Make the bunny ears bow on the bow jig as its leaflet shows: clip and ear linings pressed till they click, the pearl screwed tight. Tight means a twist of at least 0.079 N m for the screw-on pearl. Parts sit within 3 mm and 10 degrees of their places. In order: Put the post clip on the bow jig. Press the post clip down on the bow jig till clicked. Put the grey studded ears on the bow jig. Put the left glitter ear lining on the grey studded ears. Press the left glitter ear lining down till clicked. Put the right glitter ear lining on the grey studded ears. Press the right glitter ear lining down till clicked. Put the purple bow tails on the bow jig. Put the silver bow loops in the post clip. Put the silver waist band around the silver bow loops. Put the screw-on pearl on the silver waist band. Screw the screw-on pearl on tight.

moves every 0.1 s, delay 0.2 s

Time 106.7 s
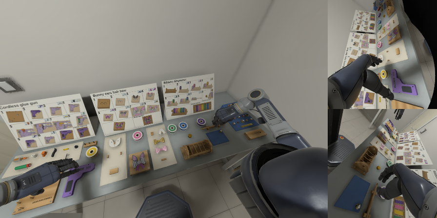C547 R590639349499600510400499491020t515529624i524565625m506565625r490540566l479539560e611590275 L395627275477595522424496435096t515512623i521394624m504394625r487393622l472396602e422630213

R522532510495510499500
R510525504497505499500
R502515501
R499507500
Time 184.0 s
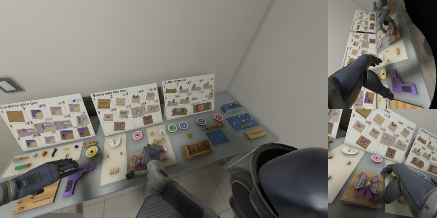C547 R474659306471594516494481598070t516504625i524589625m506589625r490540566l479539559e555630228 L395627275477595522424496435096t515512623i521394624m504394625r487393622l472396602e422630213

R500501501
R499501503
R499501503
R501500502
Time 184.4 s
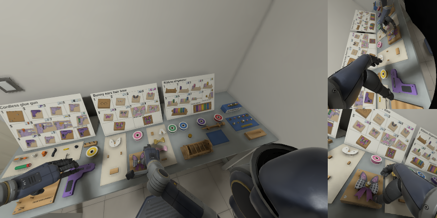C547 R473660306471594516494481598070t515505625i524589625m506589625r490540566l479539559e555630229 L395627275477595522424496435096t515512623i521394624m504394625r487393622l472396602e422630213

R501500502
R501500503
R501500503
Rt500502500
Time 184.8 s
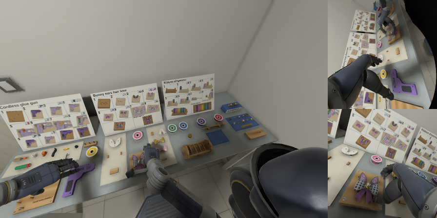C547 R473660308471594516494482598071t515503625i524589625m506589625r490540566l479539559e555630230 L395627275477595522424496435096t515512623i521394624m504394625r487393622l472396602e422630214

hold
R501500501
Rt500504500
Rt500505500
R501500500
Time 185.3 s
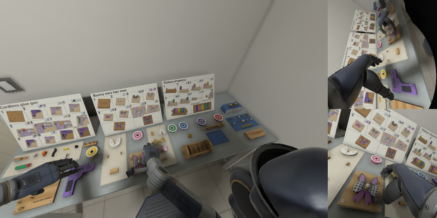C547 R473660308471594516494482598073t515502624i524589625m506589625r490540566l479539559e554631230 L395627275477595522424496435096t515512623i521394624m504394625r487393622l472396602e422630214

R501499497t500506500
R501498494
R498498494t500505500
R495499496t500502500
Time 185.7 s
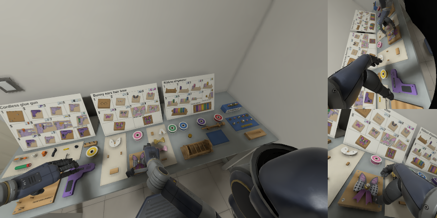C547 R473659307471594516494481598069t515505624i524589625m506589625r490540566l479539559e555630229 L395627275477595522424496435096t515512623i521394624m504394625r487393622l472396602e422630213

R496500500t500498500
R499500503
R501500503t500497500
R501500503
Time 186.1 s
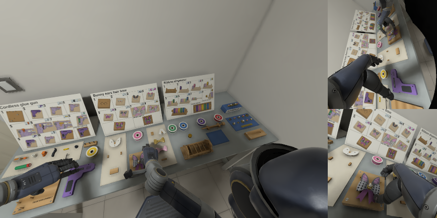C547 R472659307471594516494481598070t515505624i524589625m506589625r490540566l479539559e554631231 L395627275477595522424496435096t515512623i521394624m504394625r487393622l472396602e422630213

R501500503
R501500503
R502500504t500502501
R502500504
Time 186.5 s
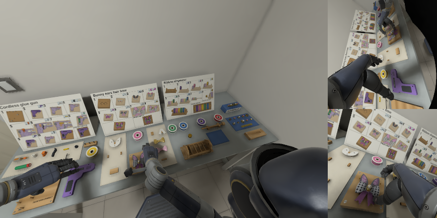C547 R472659309471594516494482598073t515501624i524589625m506589625r490540566l479539559e554631232 L395627275477595522424496435096t515512623i521394624m504394625r487393622l472396602e422630214

Rt499505501
Rt499507501
hold
Rt499508500
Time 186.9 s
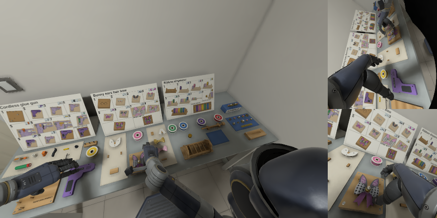C547 R472659309471594516494482598074t516500624i524589625m506589625r490540566l479539559e554631233 L395627275477595522424496435096t515512623i521394624m504394625r487393622l472396602e422630214

R501501502t499509500
Rt498509500
Rt498510500
hold
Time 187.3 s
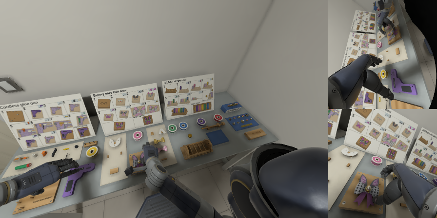C547 R472659309471594515494482598073t516501624i524589625m506589625r490540566l479539559e554631233 L395627275477595522424496435096t515512623i521394624m504394625r487393622l472396602e422630214

R501501503t499511501
R502501504
Rt499511501
Rt499512500
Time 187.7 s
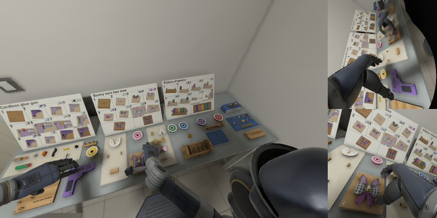C547 R472659309471594515494482598073t515501624i524589625m506589625r490540566l479539559e554631233 L395627275477595522424496435096t515512623i521394624m504394625r487393622l472396602e422630214

R501501504t498513500
Rt498513500
Rt498514500
R502501505
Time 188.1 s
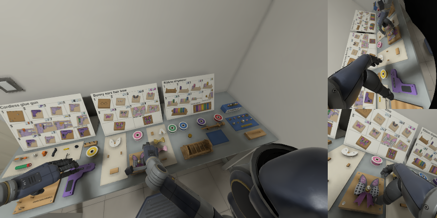C547 R472659310471594515494482598073t515502624i524589625m506589625r490540566l479539559e554632234 L395627275477595522424496435096t515512623i521394624m504394625r487393622l472396602e422630214

Rt499515500
hold
Rt499516500
hold
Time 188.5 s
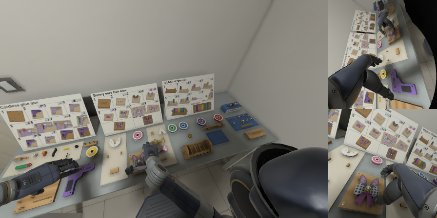C547 R472659310471594515494482598072t515502624i524589625m506589625r490540566l479539559e554632234 L395627275477595522424496435096t515512623i521394624m504394625r487393622l472396602e422630214

Rt499517500
hold
R501501504
R501501501t499518500
R501500498
R500499497
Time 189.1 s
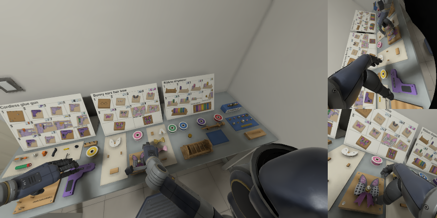C547 R472659309471594515494482598070t515505624i524589625m506589625r490540566l479539559e554631233 L395627275477595522424496435096t515512623i521394624m504394625r487393622l472396602e422630214

R500499497t499514500
R502499497
R504498497t500510500
R504498498t500507500
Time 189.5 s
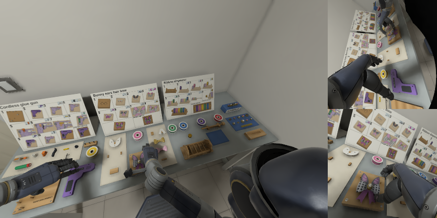C547 R472659306471594516494482598063t514512625i524589625m506589625r490540566l479539559e554631231 L395627275477595522424496435096t515512623i521394624m504394625r487393622l472396602e422630214

R503498499t500504500
R502499499t500501500
Rt500497500
Rt500495500
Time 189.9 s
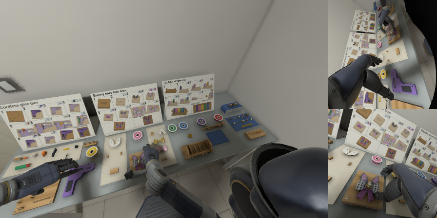C547 R473659306471594516494481598059t514515625i524589625m506589625r490540566l479539559e555630230 L395627275477595522424496435096t515512623i521394624m504394625r487393622l472396602e422630213

Rt500493500
Rt501492500
R501499499
R501495499t500496499
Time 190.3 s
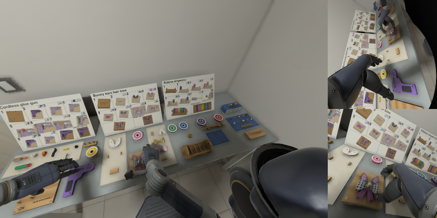C547 R473659306471594516494481598066t515509625i524589625m506589625r490540566l479539559e555630229 L395627275477595522424496435096t515512623i521394624m504394625r487393622l472396602e422630213

R502489499
R504480499501499500500
R508473498502498499500t500499500
R520468495503493497500
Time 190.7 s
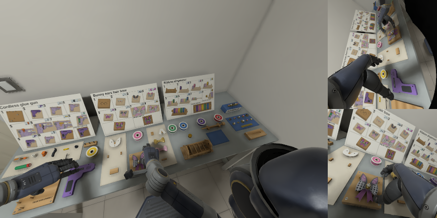C547 R473654306471594517493481598070t515505624i524589625m506589625r490540566l479539559e555630230 L395627275477595522424496435096t515512623i521394624m504394625r487393622l472396602e422630213

R532466492505489496500
R537470492507488495500
R534478493506489495500
R524486495504492496500
